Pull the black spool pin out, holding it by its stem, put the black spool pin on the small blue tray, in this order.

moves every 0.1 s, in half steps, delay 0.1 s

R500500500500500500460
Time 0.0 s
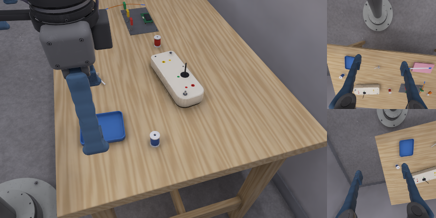C548 R472576315500600500475500597124e404487357 L397584405500600500475500597124e338506462

R506500512500500498460
R514502532502498496460
R525504558502496492500
R535508581504494490460e486518530
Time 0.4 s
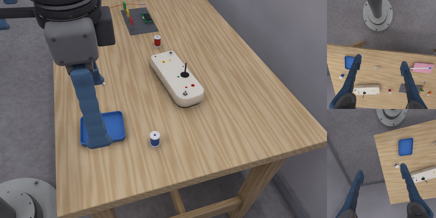C548 R475576321503600501474500597084e403489359 L397584405500600500475500597124e338506462

R544512599506492488460e485522536
R548516611506492486460e487528538
R550522615506492486465e487534540
R552524617506492484500e489538540
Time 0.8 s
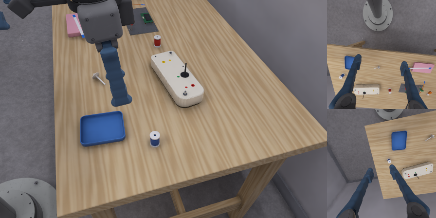C548 R482579337509600503470499596042e401493366 L397584405500600500475500597124e338506462

R550530617508492484500e493540538
R550532617508492484500e495538534
R550536615508492484500e496526522
R550538615508492484500e500528518
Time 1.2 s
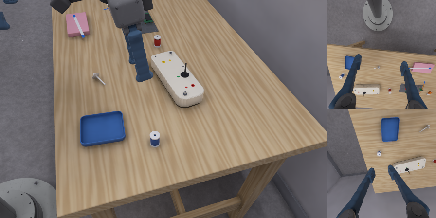C548 R491585359518598508465499594042e400500371 L397584405500600500475500597124e338506462

R550540613508492484500e502534520
R548542613508490482500e504546526
R548546613508490482500e506552526
R548550609506492484500e512546516
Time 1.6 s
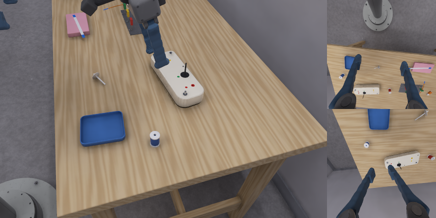C548 R498591376526596512461499592042e401507375 L397584405500600500475500597124e338506462

R550552607506492484500e522536504
R550556607508492484500e530530494
R550560603508492482500e532538496
R548564601508492482500e530556502
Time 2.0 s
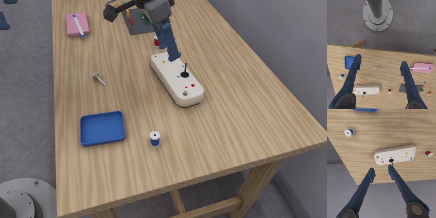C548 R507602396534593517456499590042e406514375 L397584405500600500475500597124e338506462

R545568591508492482500
R541570577508492484500
R533564557506494488500
R525552538504496492500
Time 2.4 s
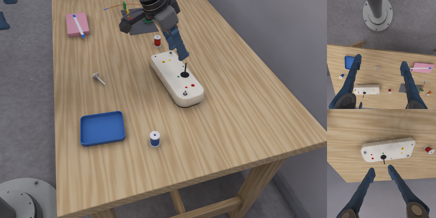C548 R513612408539589521453500588042e411526376 L397584405500600500475500597124e338506462

R516538522
R510524510
R506514504
hold
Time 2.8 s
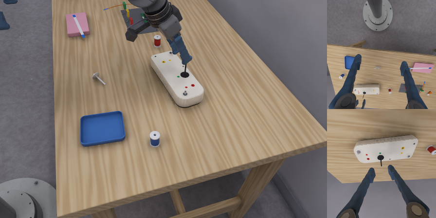C548 R515617411541589522452500588042e412531376 L397584405500600500475500597124e338506462

hold
hold
R502502500
R506512502
R510528504
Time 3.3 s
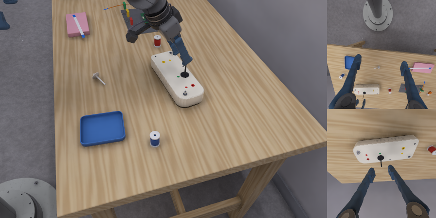C548 R515618411541588523452500588042e413532376 L397584405500600500475500597124e338506462

R516546508e516552494
R518560510
R518560510
R516552508
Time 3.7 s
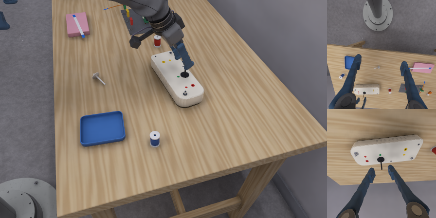C548 R518625412541589522452500588042e416542374 L397584405500600500475500597124e338506463

R512536508
R510524504
R506514504
hold
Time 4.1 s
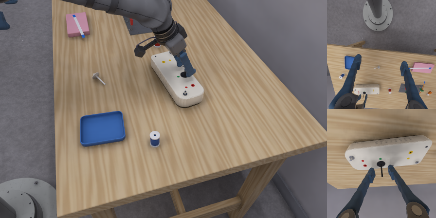C548 R520631413541589522452500588042e419547371 L397584405500600500475500597124e338506463

hold
R502500500
hold
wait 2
R500500500500500498460
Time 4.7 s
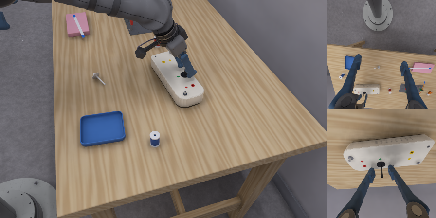C548 R520632413541588523452500588042e419548371 L397584405500600500475500597124e338506462

R500500500500500498460
R498500500500500500460
R500500500500500500463
R500500500
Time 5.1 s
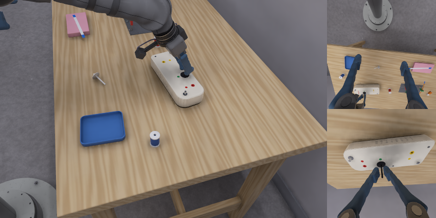C548 R520632413541588523452500588003e419548372 L397584405500600500475500597124e338506462

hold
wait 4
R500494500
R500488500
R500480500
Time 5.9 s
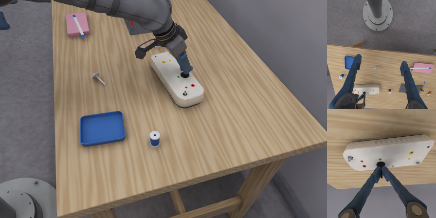C548 R520632413541588523452500588003e419547372 L397584405500600500475500597124e338506462

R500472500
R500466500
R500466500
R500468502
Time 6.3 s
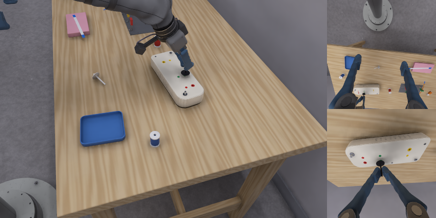C548 R520626413542588523452500588005e418544373 L397584405500600500475500597124e338506462

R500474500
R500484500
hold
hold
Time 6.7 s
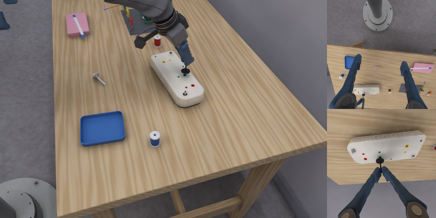C548 R520623413542588523452500588004e417542373 L397584405500600500475500597124e338506462

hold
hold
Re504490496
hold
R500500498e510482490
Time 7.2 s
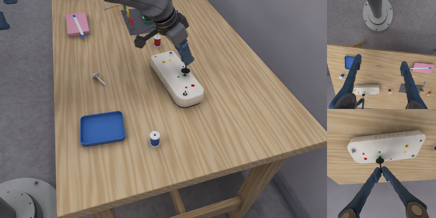C548 R520623413542588523452501588004e418541373 L397584405500600500475500597124e338506463

R488496490500500504500e500468498
R470488476498500506500e486448508
R443482457494500512500e470432516
R421482439488500520500e462424519
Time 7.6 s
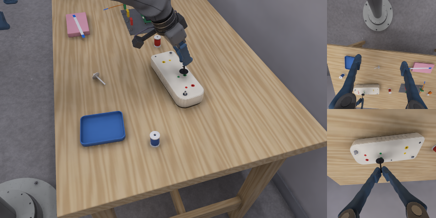C548 R516622410539589522452500588004e416533373 L397584405500600500475500597124e338506463

R405484421484502528500e460424515
R395488414483502532500e462430511
R389492408483502534500e468432502
R387496408483502534500e472438498
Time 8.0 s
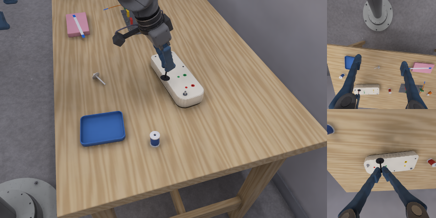C548 R500619396526596514452500588004e409520375 L397584405500600500475500597124e338506462

R387502406483502534500e476448498
R387508406483502534500e478460498
R387514406481502534500e482470500
R389520408481502534500e488480498
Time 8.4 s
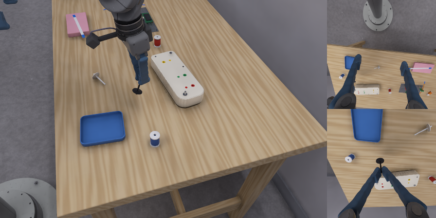C548 R481620380508600505453500588004e405512375 L397584405500600500475500597124e338506463

R395526416483502534500
R407532423484502530500
R427536439488502524500
R447536455490500516500
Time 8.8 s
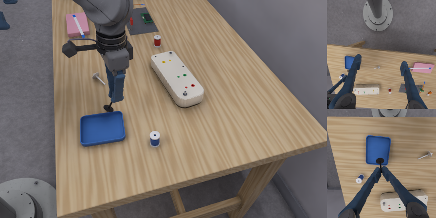C548 R465625367491600496454500589004e404511375 L397584405500600500475500597124e338506463

R468530473494500510500
R484520484
hold
R498506496
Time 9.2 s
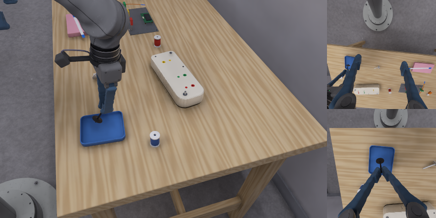C548 R461629364487599493454500589004e405513376 L397584405500600500475500597124e338506463

hold
hold
hold
R500512500
R500524500e510510496
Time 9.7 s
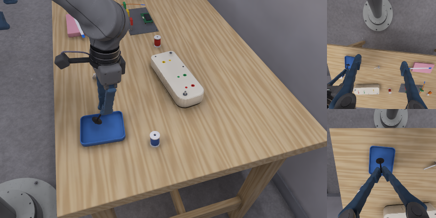C548 R461630364487599493454500589004e405513376 L397584405500600500475500597124e338506462

R500536500
R500540502
R500538502
R500530502
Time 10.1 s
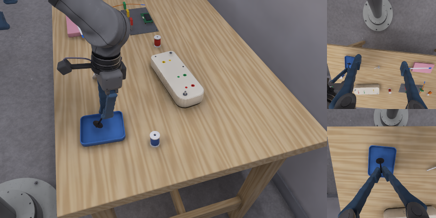C548 R461635364487599493454500589004e407517376 L397584405500600500475500597124e338506462

R500520500
R500512500
hold
hold
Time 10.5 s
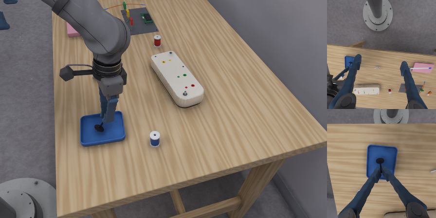C548 R461639364487599493454500589004e408519376 L397584405500600500475500597124e338506462

hold
R500500500500500500536
hold
hold
hold
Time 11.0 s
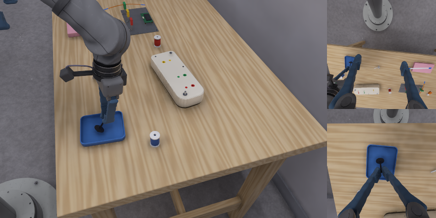C548 R461639364487599493454500589021e408519376 L397584405500600500475500597124e338506462

hold
hold
hold
hold
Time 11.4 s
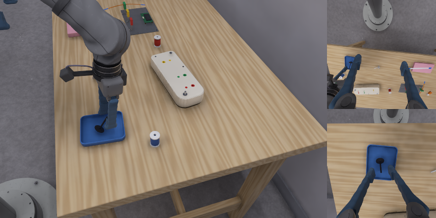C548 R461639364487599493454500589042e408519376 L397584405500600500475500597124e338506462

hold
R500482500
R500460500
R500424500e480448494
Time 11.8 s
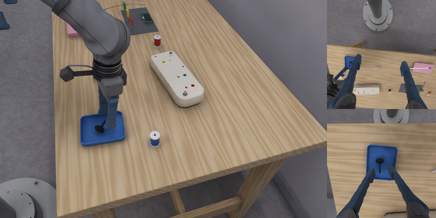C548 R461638364487599493454500589042e407517376 L397584405500600500475500597124e338506462

R500400500e472434490
R500390500e468430489
R500396498
R500416498
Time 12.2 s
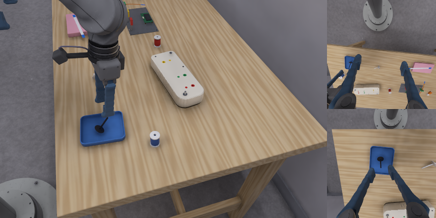C548 R461622364488599493454500589042e402506374 L397584405500600500475500597124e338506462

R500440498
R500466500
hold
hold
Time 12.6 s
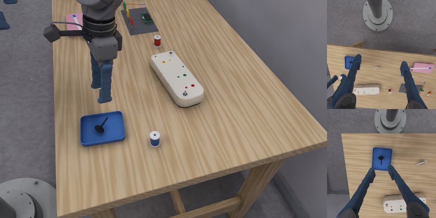C548 R461612363487599493454500589042e399502374 L397584405500600500475500597124e338506462

R500498500
hold
hold
hold
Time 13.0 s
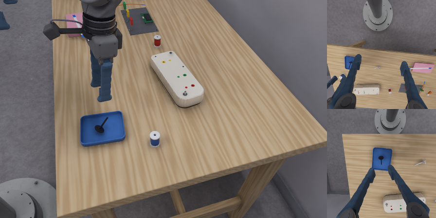C548 R461611364487599493454500589042e399502374 L397584405500600500475500597124e338506462

hold
hold
hold
hold
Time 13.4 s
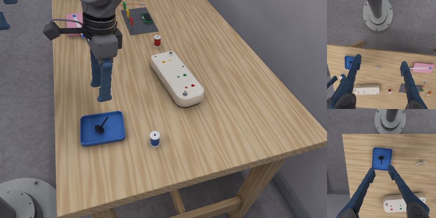C548 R461611364487599493454500589042e399502374 L397584405500600500475500597124e338506462

done
